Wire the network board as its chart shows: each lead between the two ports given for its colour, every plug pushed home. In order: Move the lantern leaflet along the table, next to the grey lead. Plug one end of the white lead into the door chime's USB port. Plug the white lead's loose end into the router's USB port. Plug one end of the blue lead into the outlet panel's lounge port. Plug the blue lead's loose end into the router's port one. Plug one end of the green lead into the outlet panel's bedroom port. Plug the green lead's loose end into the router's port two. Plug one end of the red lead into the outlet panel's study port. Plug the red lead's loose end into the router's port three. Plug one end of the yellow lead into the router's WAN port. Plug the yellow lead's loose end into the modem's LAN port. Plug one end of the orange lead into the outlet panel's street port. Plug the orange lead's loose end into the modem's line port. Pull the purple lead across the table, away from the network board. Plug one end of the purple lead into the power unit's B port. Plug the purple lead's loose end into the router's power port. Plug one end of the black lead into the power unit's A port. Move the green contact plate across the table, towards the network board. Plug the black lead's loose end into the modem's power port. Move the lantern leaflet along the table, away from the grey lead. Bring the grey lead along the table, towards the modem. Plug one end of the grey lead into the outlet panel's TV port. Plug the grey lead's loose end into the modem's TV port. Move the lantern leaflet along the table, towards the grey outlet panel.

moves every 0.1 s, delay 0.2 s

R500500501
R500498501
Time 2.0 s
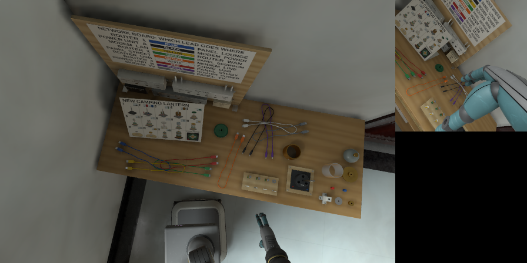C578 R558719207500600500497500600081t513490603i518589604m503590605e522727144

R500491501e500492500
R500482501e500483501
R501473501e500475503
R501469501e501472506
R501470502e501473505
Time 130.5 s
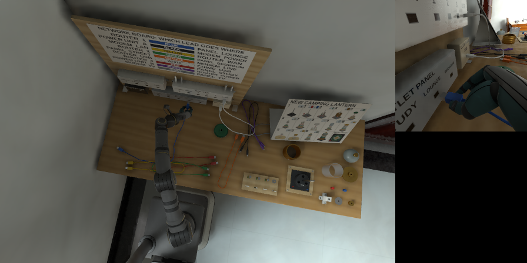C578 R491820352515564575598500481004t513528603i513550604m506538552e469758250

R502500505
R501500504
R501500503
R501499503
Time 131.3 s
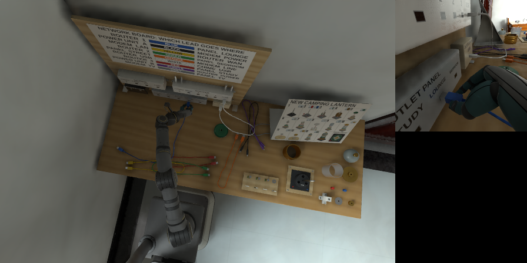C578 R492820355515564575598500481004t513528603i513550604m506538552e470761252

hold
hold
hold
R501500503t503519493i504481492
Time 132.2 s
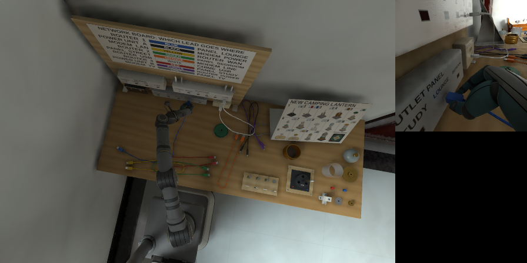C578 R492820357515564575598500481004t512528603i513550604m506538552e470764253

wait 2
R501500502t502510497i502489497
R502499500500500500500t500499500i500499500
R501500497i500501500
R501501494t500498500i500501500
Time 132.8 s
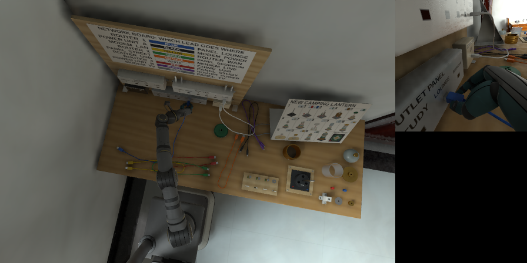C578 R492820357515564575598500481004t512528603i513551605m506538552e470765253

R499502489
R499502486
R499501488
hold
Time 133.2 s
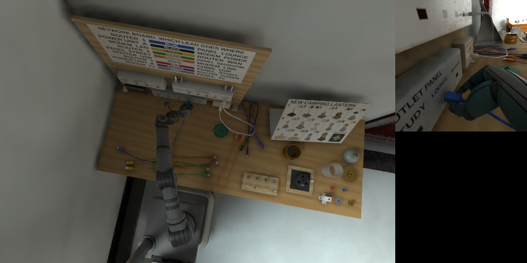C578 R492821356515564575598500481008t512525603i513553605m506538552e470762252

Rt500499500m500500501
Rt501498501i500502500m500497503
Rm500500505
Rt501498501i500502500m500500507
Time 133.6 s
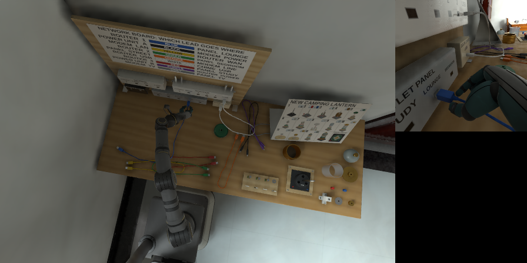C578 R491821353515564575598500481008t512525603i513553605m506538553e469759251

Ri500502500m500500506
Rt500502500i500498500m499500505
Rt500505500i500496500
hold
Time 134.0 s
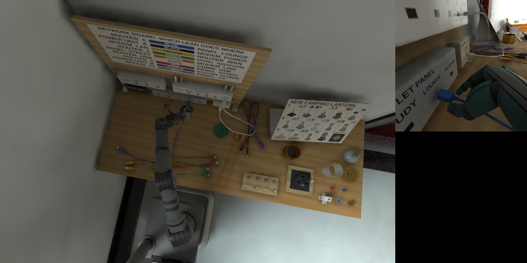C578 R491821353515564575598500481011t513523604i513556605m506537560e469759251

Rt500504500i500496500m500500501
Rt500504500i500496500
Rt500504500i500496500
Rt500499500i501496500
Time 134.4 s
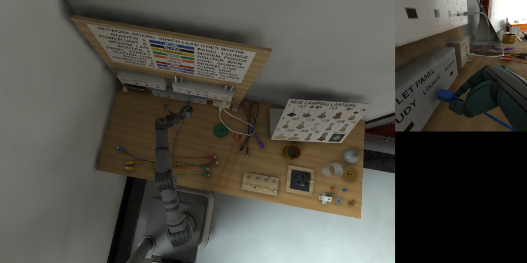C578 R491821353515564575598500481004t513528604i513551605m505537562e469759251

Ri501495500
Ri501495500
Ri500494500
Rt500505499i500495498
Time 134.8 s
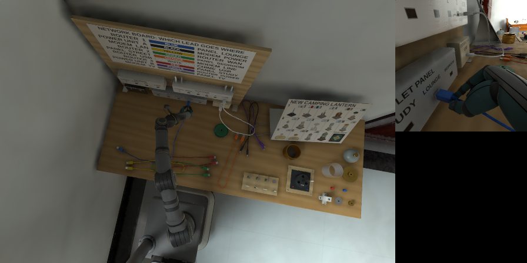C578 R491821352515564575598500481002t513527605i514547606m505537562e469759251

Rt501513496i502489495m500500498
Rt502519494i503483492m500500497
Rt502521493i503483492
Ri503483492m500500497
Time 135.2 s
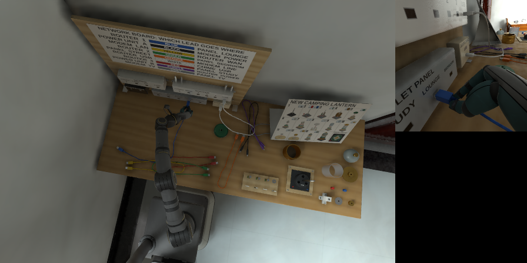C578 R492821352515564575598500481000t513529604i514542605m505537561e469759251

hold
Rm500500497
hold
hold
R500500503m500500498
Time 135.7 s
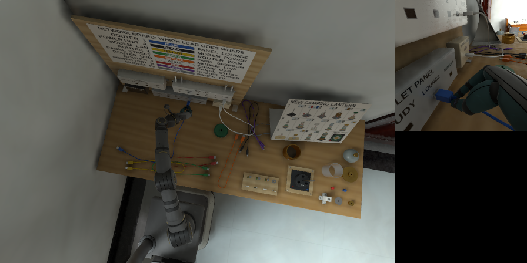C578 R492821352515564575598499480000t512533604i514543605m505537557e469759251

R500500505
R500500508
R499500509m500500498
R499501511
R499500512
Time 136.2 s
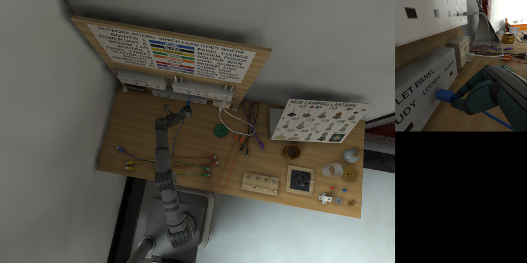C578 R492821353516565575598499480000t511533604i514543605m505537555e469760251

R499500513
R499500511
hold
R499500511
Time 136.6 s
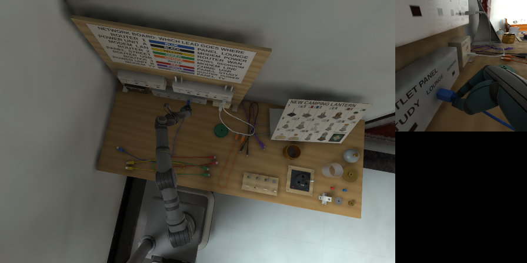C578 R492821354516565575598499480000t511534604i514543605m505537553e470763252

hold
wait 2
R500500506500499500500t504513495i503484493m500501500
R501499501500500500500t503502498i501496497m500500503
R502499501t502491501i499509500m500500508
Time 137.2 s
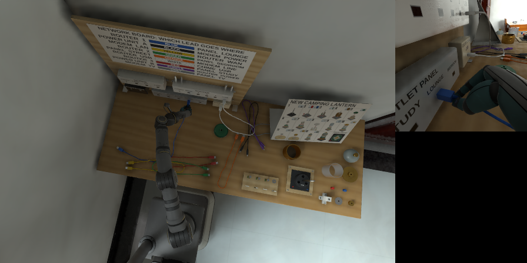C578 R492821354516565574598499479000t510535603i514544606m505537553e470764253

R501498500t502487501i499514500
R499495493t502486501i499515500m500500505
R498492483t502489500i499514500
R495489469t500496500i499505500m500500501e490464481
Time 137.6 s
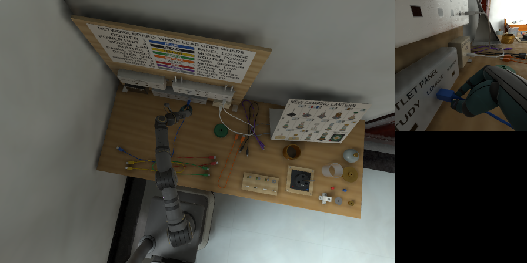C578 R491821354516565574598499479002t512528604i513548604m505537560e470762252

R493486458t500501500i500500501m500500501
R493486452
R493487452i500498500
R495492466
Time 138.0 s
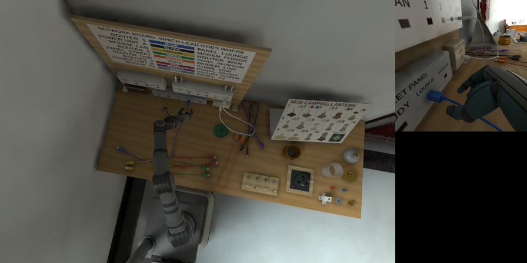C578 R490818346516565575598499480017t513519604i512560605m505537562e467752247

R498496482
R500499494i500499500
hold
hold
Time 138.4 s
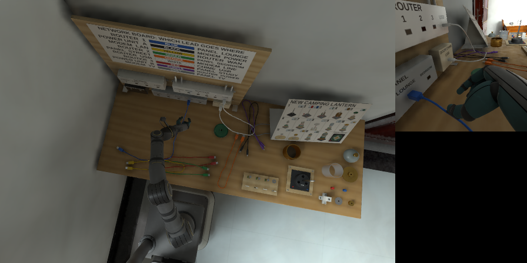C578 R488815334516565575598499480014t513521604i513558605m505537562e466742239

hold
R494496480500499500500
R486493460500496500500
R472492450500490500500
R461495454500484500500
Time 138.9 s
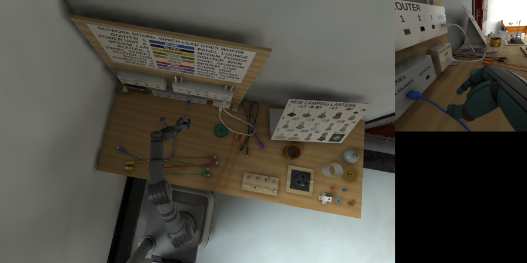C578 R488815333516565574598499479014t513521604i513558605m505537562e466741239

R454500464500479500500
R451502471500477501500
R451503475500476501500
R450503477500476501500
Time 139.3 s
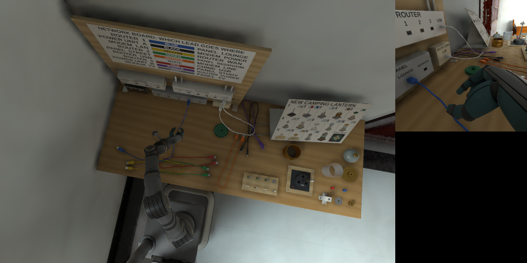C578 R476813317505565576600499495014t513521604i513558605m505537562e464731227

R450504477500476500500
R451503477500476500500
R451503478500476500500
R452503478500476500500
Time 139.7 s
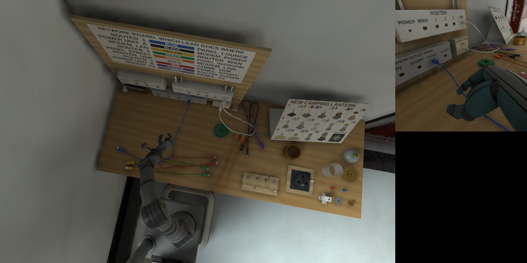C578 R458814309484564575598499522014t513521604i513558605m505537562e464728221

R451503478500475501500
R451503478499475501500
R451503478499475501500
R450503479500476500500
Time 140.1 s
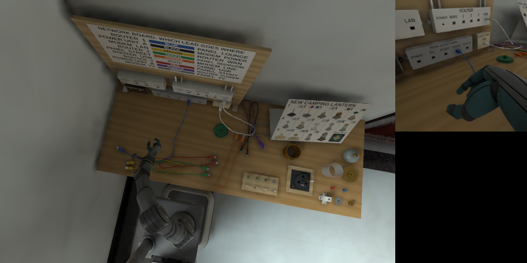C578 R441815302464564568588499548014t513521604i513558605m505537562e463726217

R450503479500476500500
R450503479500476500500
R453502480500477501500
R456502481500478501500
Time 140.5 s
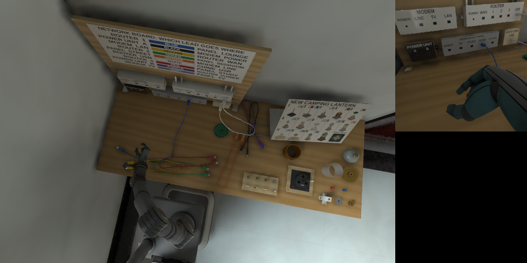C578 R423816294447565555571499570014t513521604i513558605m505537562e462725215

R470501487500485501500
hold
hold
hold
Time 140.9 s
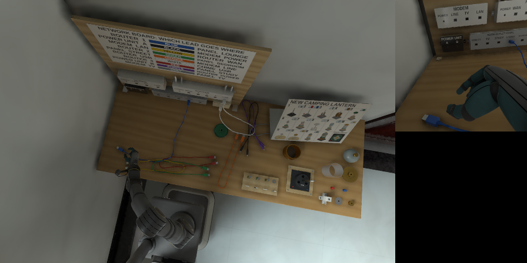C578 R408817287435564540552500586014t513521604i513558605m505537562e461726215

hold
hold
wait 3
R493511506e487508507
R485522510
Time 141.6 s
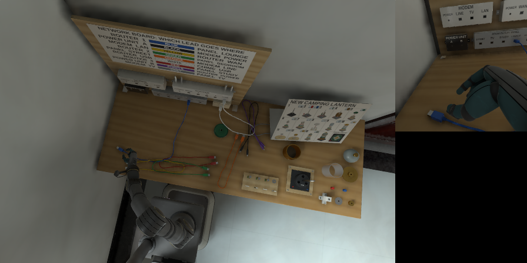C578 R407817287434564538550500587014t513521604i513558605m505537562e461726215

R477532514
R475534514
R478533513
R482531511500501500500
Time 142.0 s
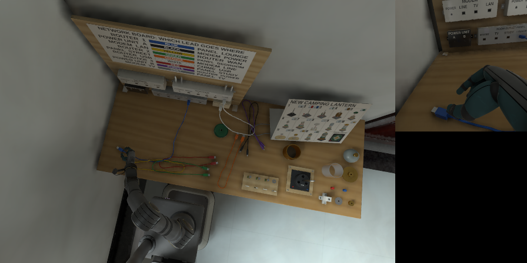C578 R402825290434564538550500587014t513521604i513558605m505537562e455730219

R488525507
R493519504
R498511501
hold
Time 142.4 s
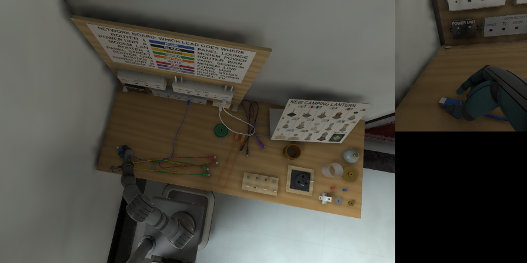C578 R396835294434564539551500586014t513521604i513558605m505537562e448740225

hold
hold
R501496500
R500494500
R499495499
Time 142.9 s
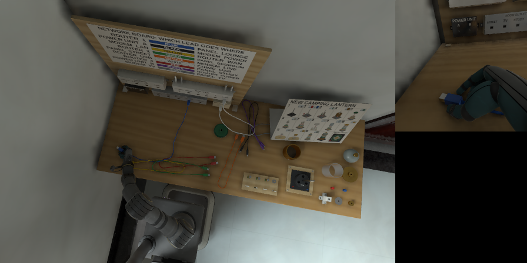C578 R395837294434564539551500586014t513521604i513558605m505537562e446742226

R499499499
R500502499
R501504500
R501503500
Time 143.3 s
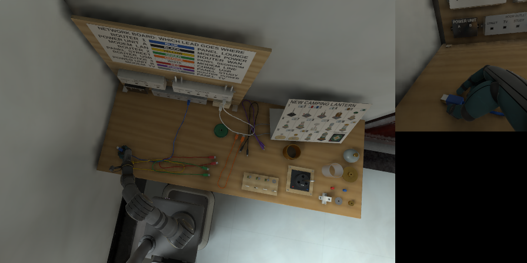C578 R395836293434564539551500586014t513521604i513558605m505537562e446741226

hold
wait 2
Rt500502500i500497500
Rt500504500i500495500
Ri500495500
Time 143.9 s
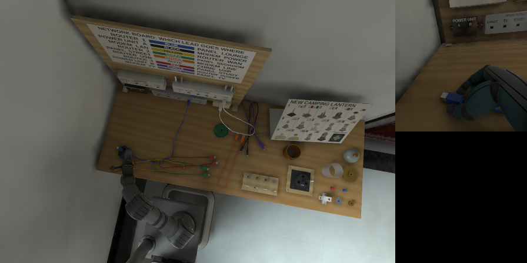C578 R395837293434564539551500586014t513521604i513558605m505537562e446742226

Rt499504500i500494500
Rt500503500i501494500
Rt500504500i501494500
Rt500504499i501495498
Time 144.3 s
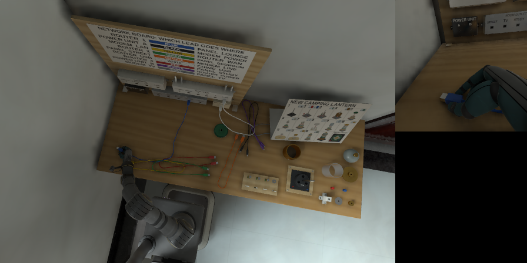C578 R395837293434564539551500586007t513525604i513552606m505537562e446742226

Rt501512496i502488495m500500498
Rt502519493i503482492m500500497
Rt502520493i503481492
Rt502520493i503481492m500500497
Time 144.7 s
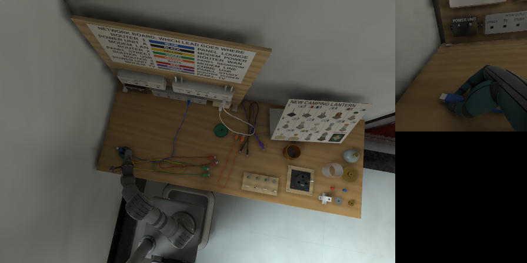C578 R395837293434564539551500586005t513526604i514550605m505537561e446742226

hold
Rm500500497
hold
R501497500
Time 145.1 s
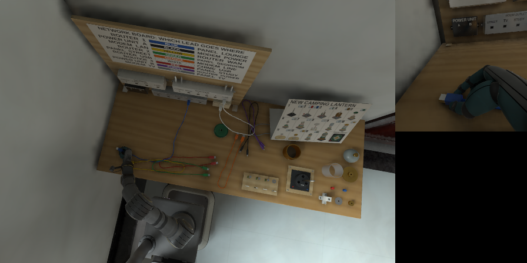C578 R395837293434564539551500586004t512527604i516549605m505537558e446742226

R501486500t504519492m500500498
R503473501
R515461506500504500500
R529456512500509500500t504519493i501480491m500500498
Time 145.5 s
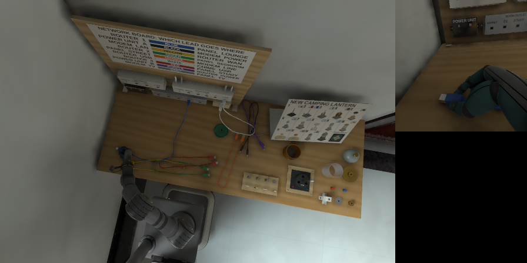C578 R395835293434564539551500586004t512527604i516550606m505537555e446741226

R545461518500515500500
R554468522500518500500
R560476524500520500500
R562478525500521500500
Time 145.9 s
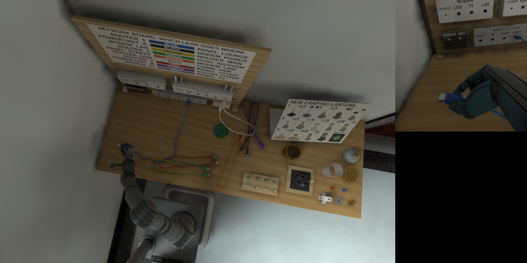C578 R404821297439564546560500580004t513527604i517549606m505537553e453733221

R562479526500521500500t505519493i500480491m500501499
R562479526500521500500
R562480526500521500500
R561479525500521500500i504482492
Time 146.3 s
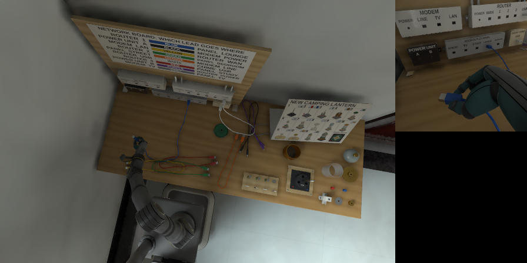C578 R425814306451564559577500564004t514527604i514550605m505538553e460728219

R561479525500521500500
R561479526500521500500
R561479526500520500500
R562480526500520500500
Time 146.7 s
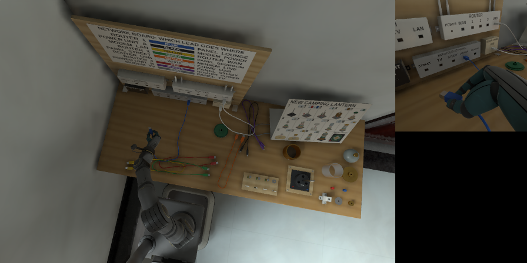C578 R446807314466564569590500544004t517527604i513549605m505538552e465726218

R562479526500521500500t499519493
R561479526500521500500
R561479526500521500500
R561479526500520500500
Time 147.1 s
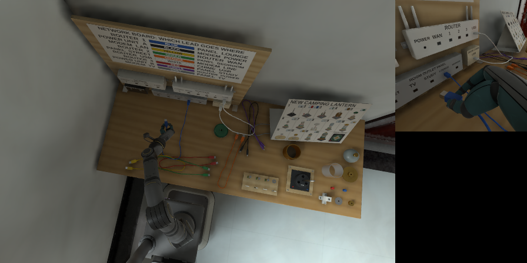C578 R466800323483564575598500522004t517527604i513549605m505538552e468726220

R561479527500520500500
R561480528500520500500e504515524
R556482534500519499500t498519493i503481492
R550484540500516499500
